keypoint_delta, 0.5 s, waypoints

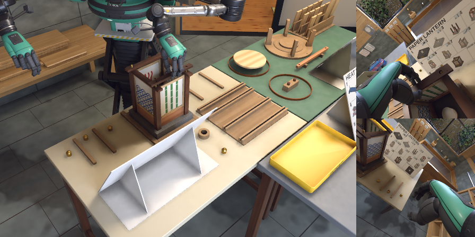R -518 658 982, 0 100 0, 71 0 -70, 36, tips 15 21 124, 24 72 125, 6 72 125, -10 40 66, -21 39 60. L -19 695 1017, 2 100 -2, -65 2 76, 17, tips 14 -28 124, 24 -60 125, 6 -60 125, -10 -43 56, -22 -42 51. Base. Camera 980, 0 67 74, 100 -1 0

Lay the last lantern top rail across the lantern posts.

R500500500t500500500i500500500m500500500r500500500l501500499 L500512500510500488490500510t501486496i499506498m500507497r500501501l500500500 B500500500
